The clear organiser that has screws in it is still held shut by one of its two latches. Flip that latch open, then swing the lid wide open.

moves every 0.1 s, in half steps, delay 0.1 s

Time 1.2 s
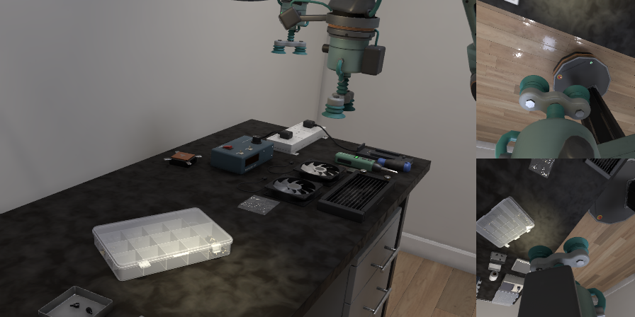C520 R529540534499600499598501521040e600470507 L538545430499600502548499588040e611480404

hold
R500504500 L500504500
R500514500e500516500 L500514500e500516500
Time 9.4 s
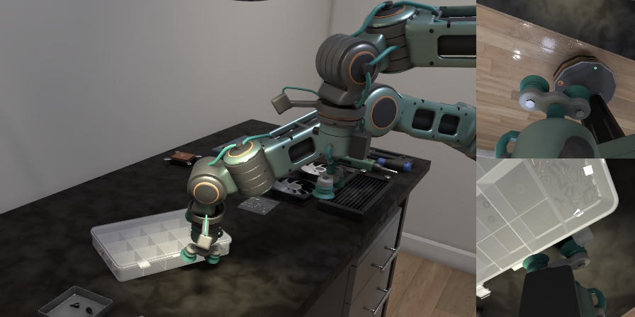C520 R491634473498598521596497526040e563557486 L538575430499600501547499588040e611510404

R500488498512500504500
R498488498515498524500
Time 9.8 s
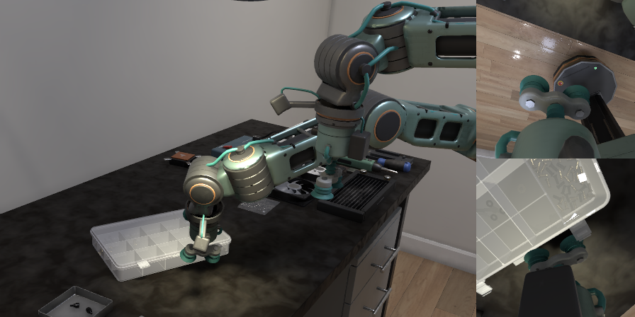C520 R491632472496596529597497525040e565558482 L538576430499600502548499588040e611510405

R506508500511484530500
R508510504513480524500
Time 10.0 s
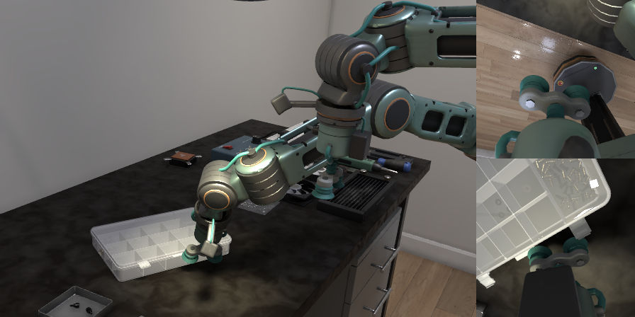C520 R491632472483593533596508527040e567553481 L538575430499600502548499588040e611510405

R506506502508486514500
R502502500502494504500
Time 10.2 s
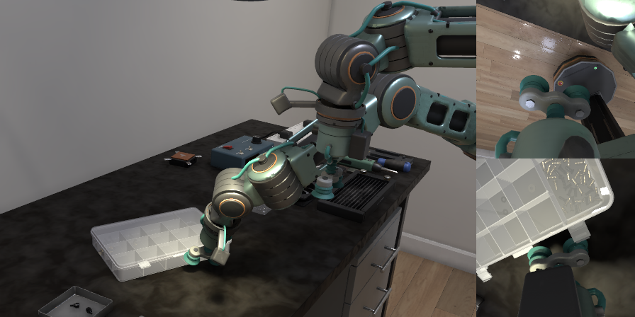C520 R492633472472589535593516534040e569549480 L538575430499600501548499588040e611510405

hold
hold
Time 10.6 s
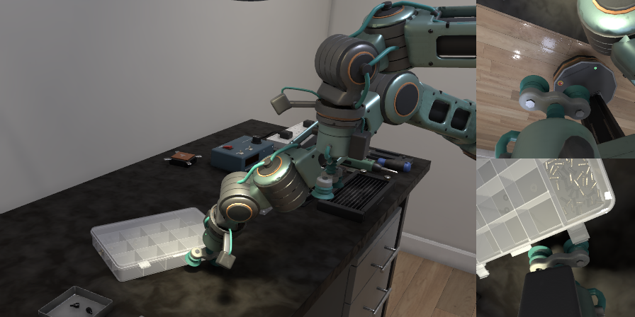C520 R492633472469588535591517537040e570548480 L538575430499600502548499588040e611510405

R500500498e483516519
R500500498e479522523
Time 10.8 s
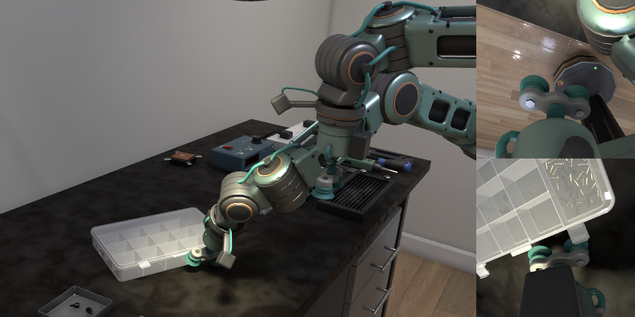C520 R492633472470588535591517537040e569548481 L538575430499600502548499588040e611510405

Re479526523
Re479530525
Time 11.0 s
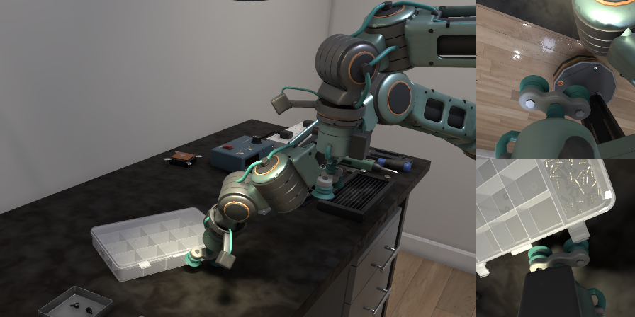C520 R492633472470589535591517537040e567550483 L538575430499600502548499588040e611510404

R502500498500498500500e481528523
Re483530519
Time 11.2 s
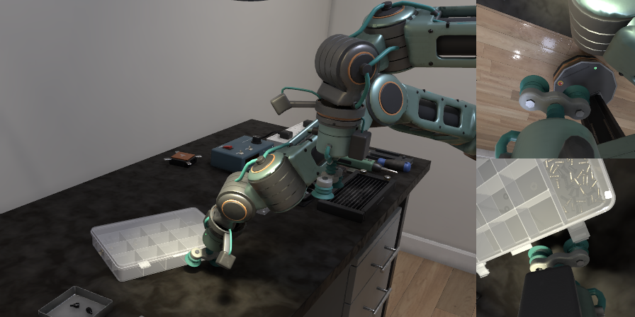C520 R492633472469588535591517537040e565553486 L538575430499600502548499588040e611510404

Re484532514
R500500498e486538512
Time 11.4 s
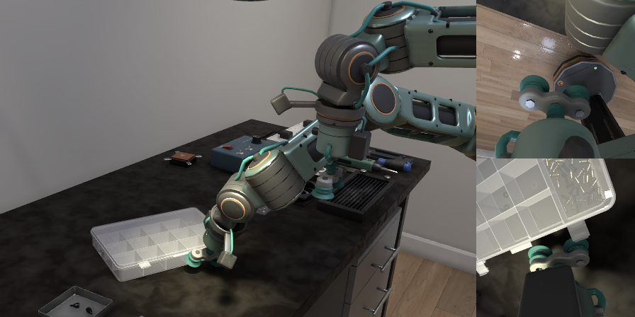C520 R492633472469589535591517537040e563556488 L538575430499600502548499588040e611510404

Re488538510
Re490536508
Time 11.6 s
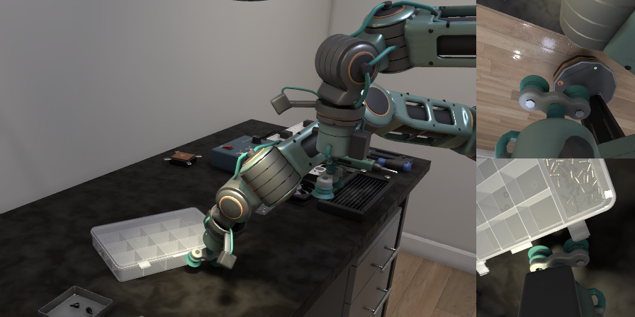C520 R492633472469588535591517537040e561560490 L538575430499600502548499588040e611510404

R502500502502496500500
R504502502504490498500
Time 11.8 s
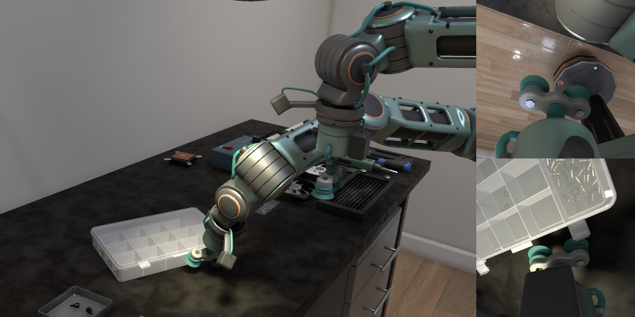C520 R492633472470588535591517537040e560564491 L538575430499600502548499588040e611510404

R506504504506484498500
R508504506508480498500e496480514
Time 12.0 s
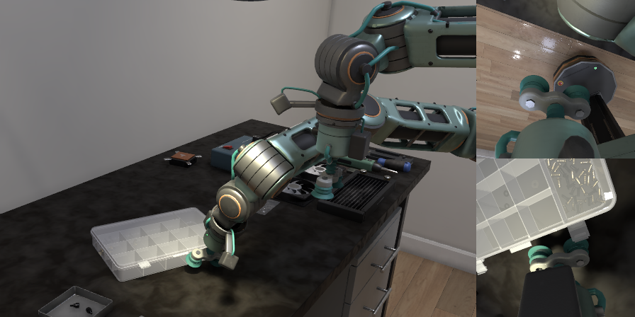C520 R492633472469588535590516540040e560564492 L538575430499600502548499588040e611510404

R508492506512480498500e504468500
R506460506524484499500e521460467
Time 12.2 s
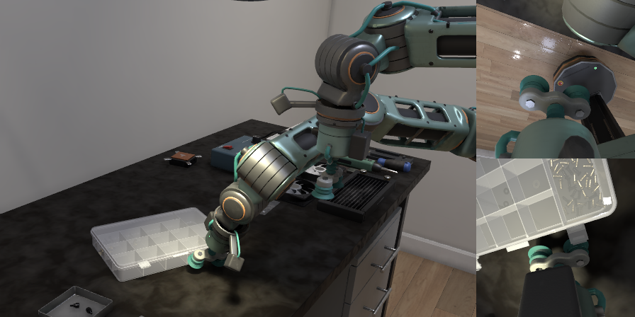C520 R493634473467587536587514547040e559562494 L538575430499600502548499588040e611510404

R502432508530490503500e531458449
R494416514528498511500
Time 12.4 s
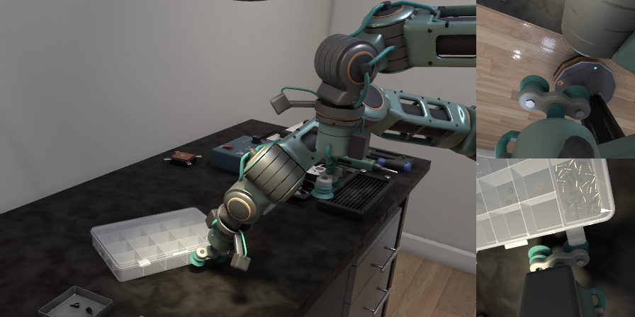C520 R494631473465585540584509554040e561558492 L538575430499600501548499588040e611510404

R485410522525504517500e529464461
R477408537525506519500e529466463
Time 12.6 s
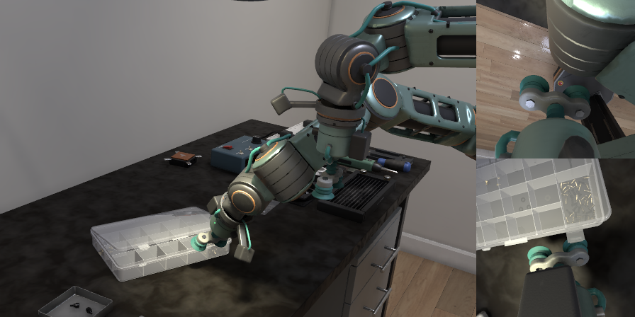C520 R493622474461579548583506556040e564553487 L538575430499600502547499588040e611510404

R471410547525506517500e529468467
R464416555525504517500e525474473
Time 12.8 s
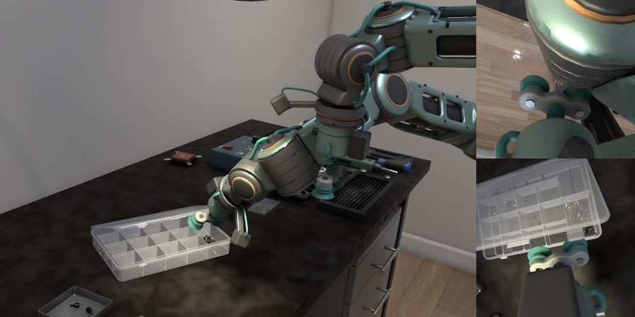C520 R491612478457571556583507555040e567549483 L538575430499600501548499588040e611510405

R458424563525504519500e516484484
R454436571525502519500e502496496
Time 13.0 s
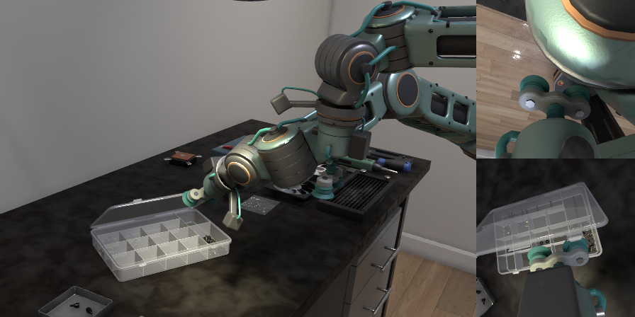C520 R487603484454563562584507554040e570546480 L538575430499600502548499588040e611510405

R452450571525502519500e490512506
R454464569525502517500
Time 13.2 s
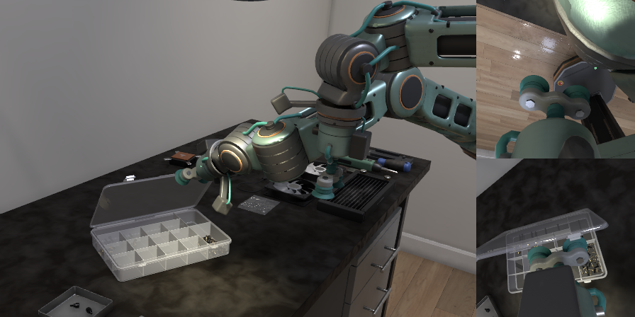C520 R482596491451554568584508554040e570546480 L538575430499600502548499588040e611510404

R456476565525502517500
R462486557525502519500
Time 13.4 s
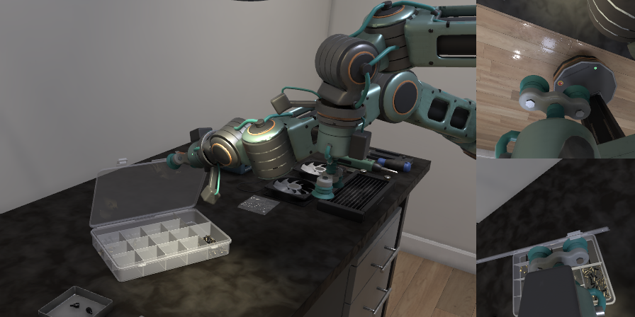C520 R477591499449545573584509554040e569548481 L538575430499600501548499588040e611510404

R467492547525502519500
R477498535525502519500
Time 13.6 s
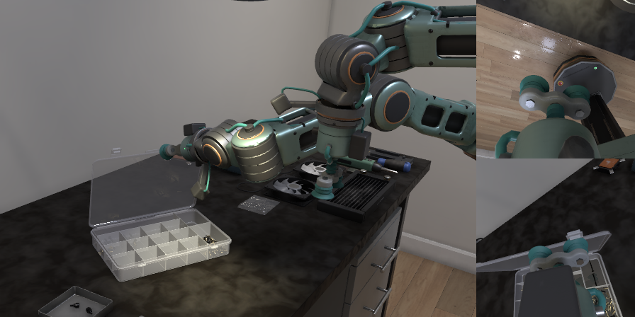C520 R473589506447534577584509554040e567552482 L538575430499600502548499588040e611510404

R487502520527502517500
R498506504532502515500
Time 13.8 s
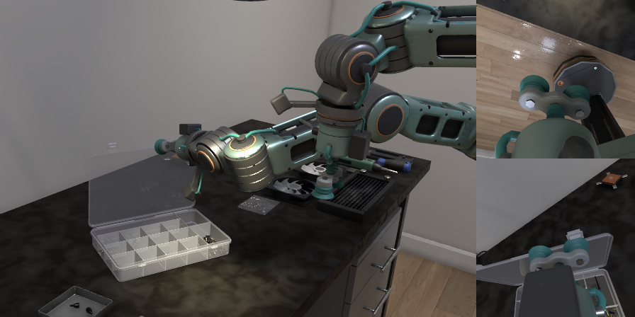C520 R470589510445524580584510554040e565558482 L538575430499600502548499588040e611510404

R506508496536502515500
R510510494538502515500e503588480
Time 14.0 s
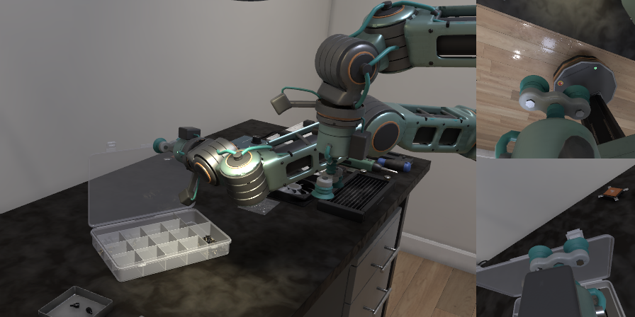C520 R470590511445511583584509554040e565565481 L538575430499600502548499588040e611510404

R510512494534502507500e507578482 Le500502500
R508512496526502489500e512534484
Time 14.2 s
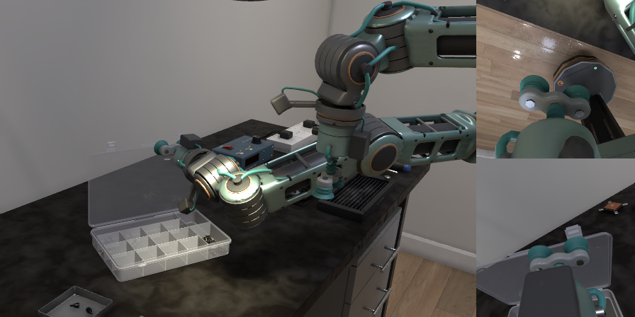C520 R471590510446497584584506555040e565574479 L538575430499600502548499588040e611510405

R510510498519504475500
R512514502517504467500
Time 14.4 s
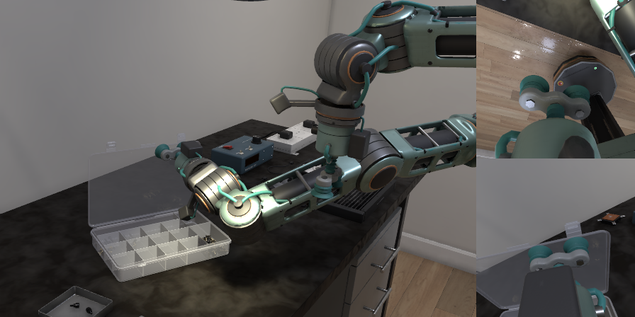C520 R471592509446490584584498554040e566578477 L538575430499600502548499588040e611510405

R508512504517504465500
R508512508519504465500
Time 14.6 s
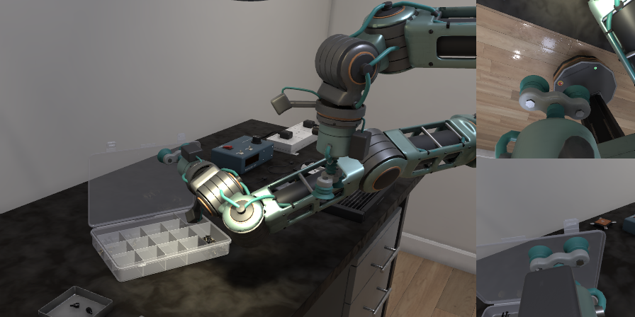C520 R473593509446491584584484552040e567577476 L538575430499600502548499588040e611510405

R510514508519502465500
R510512508517502465500
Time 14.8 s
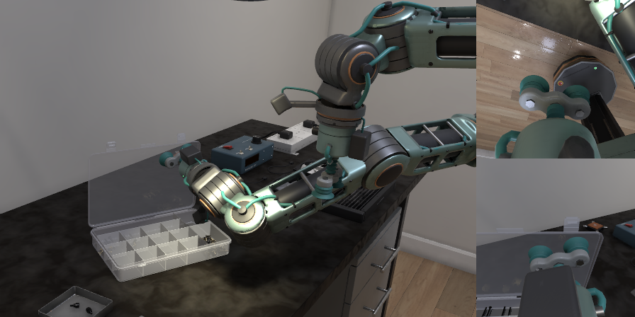C520 R474595510446492584581470550040e567576475 L538575430499600502548499588040e611510405

R510512508517504467500
R510514508517504467500
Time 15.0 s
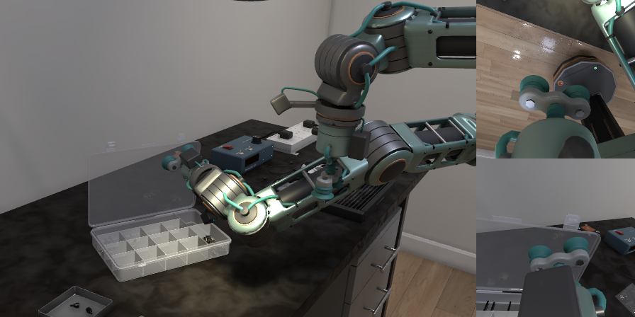C520 R475596511446494584577456547040e568573474 L538575430499600502548499588040e611510405

R508514508519502465500
R510512510519502467500
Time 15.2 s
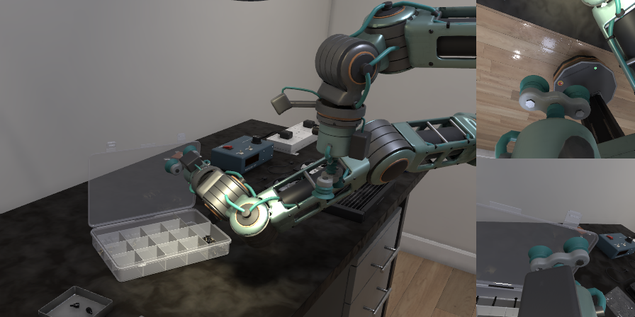C520 R476598511446495584571444542040e569573473 L538575430499600502548499588040e611510405

R510514508521502467500
R508518506521502467500
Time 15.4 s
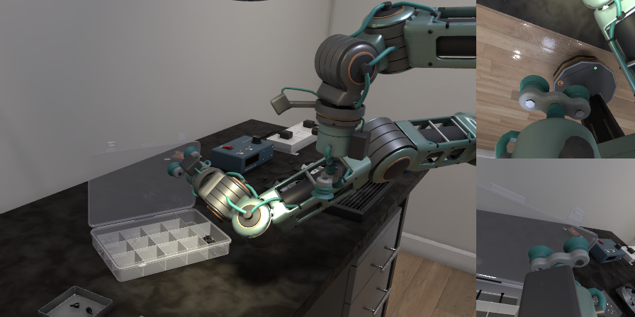C520 R477599513446496584564433538040e569571472 L538575430499600502548499588040e611510405

R506520506521502467500e496506502
R506522508521502469500
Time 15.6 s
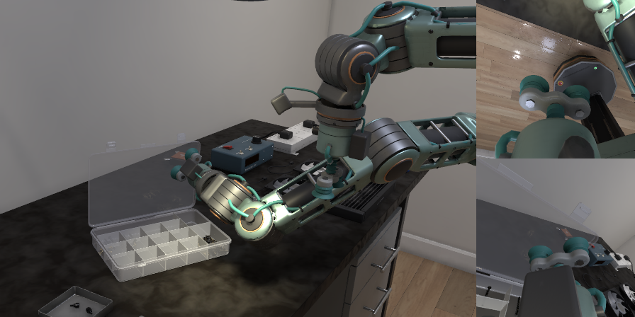C520 R478601513446495584555423531040e570572471 L538575430499600502548499588040e611510405

R506522510519502469500
R504524508519502467500
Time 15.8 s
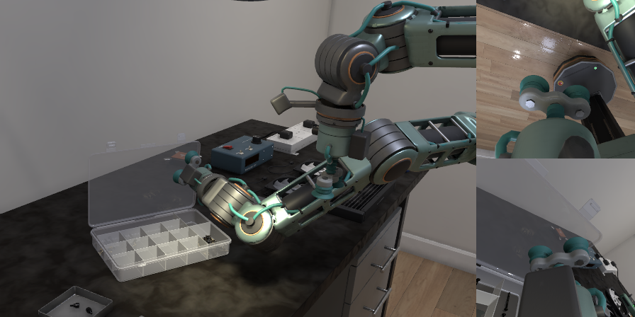C520 R478603514446495584546414525040e569572472 L538575430499600502548499588040e611510404

R504524508521502467500
R504520508521502467500e496510504
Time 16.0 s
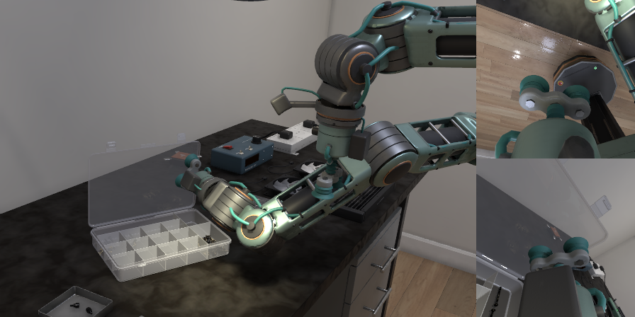C520 R479606515446496584535408518040e569574471 L538575430499600502548499588040e611510404

R502514508521502469460
R500508508521502469500
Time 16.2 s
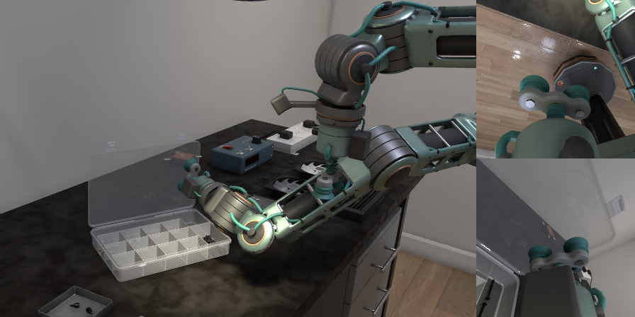C520 R479608516446496584523403510040e569575472 L538575430499600502548499588040e611510404

R500506508517502473500
R496504508510502486500
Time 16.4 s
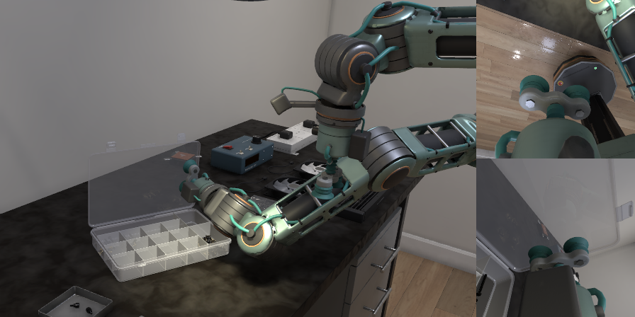C520 R479609517446495584512401502040e569576472 L538575430499600502548499588040e611510405

R494504510
R494502510
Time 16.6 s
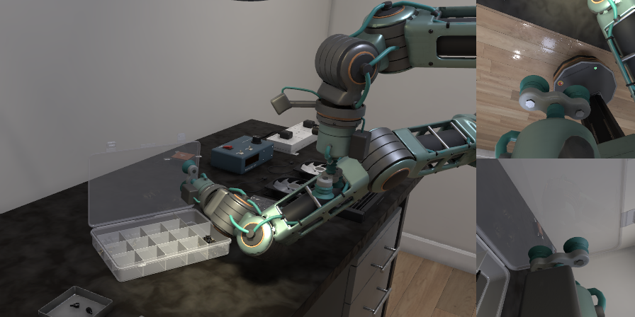C520 R479610517446495584506400498000e569577472 L538575430499600502548499588040e611510405

R494498510
R494498510
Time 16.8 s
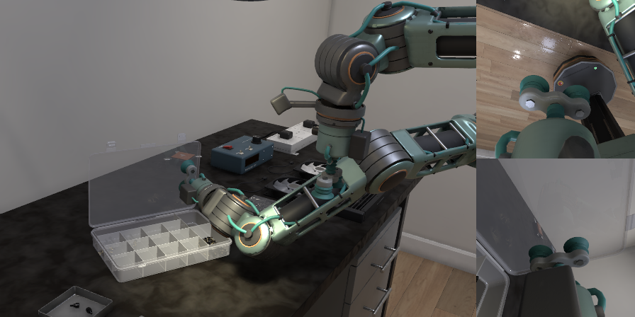C520 R478610519446495584505400498000e568577473 L538575430499600502548499588040e611510405

R494498510
hold
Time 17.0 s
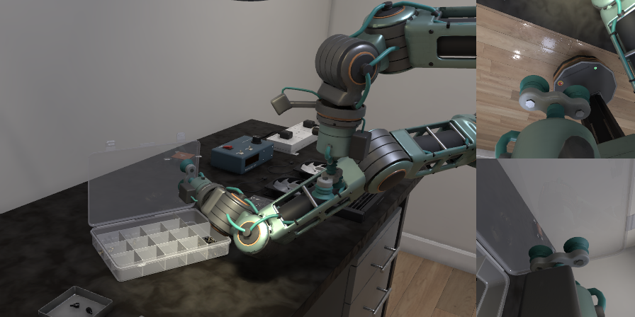C520 R477610519446495584505400498000e568577473 L538575430499600502548499588040e611510405

hold
hold
